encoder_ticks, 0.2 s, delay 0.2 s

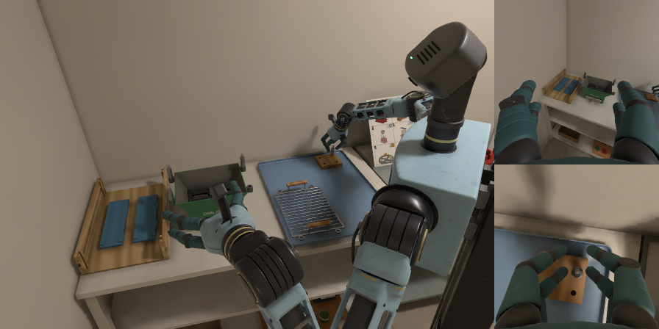R joints 53 74 -73 68 -107 48 -53, 509 -613 72, 34 -25 -91, -59 -81 0, 27, tips 19 -22 131, 19 22 131, -19 22 131, -19 -21 131. L joints -1 42 68 132 -80 89 -97, 368 392 490, 88 -43 -21, -43 -90 6, 112, tips 19 66 131, 19 -66 131, -19 -66 131, -19 66 131. Torso joints 797. Base. Camera 13 743 897, 49 -68 -54, -83 -55 -6
2649,2894,1220,2819,827,2591,1442,27,19,-22,131,19,22,131,-19,22,131,-19,-21,131,2041,2528,2826,3545,1136,3059,942,112,19,66,131,19,-66,131,-19,-66,131,-19,66,131,797,0,0,2048

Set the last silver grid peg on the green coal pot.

2640,2884,1217,2804,827,2577,1440,28,19,-22,131,19,22,131,-19,22,131,-19,-22,131,2041,2528,2826,3545,1136,3059,942,112,19,66,131,19,-66,131,-19,-66,131,-19,66,131,797,0,0,2048
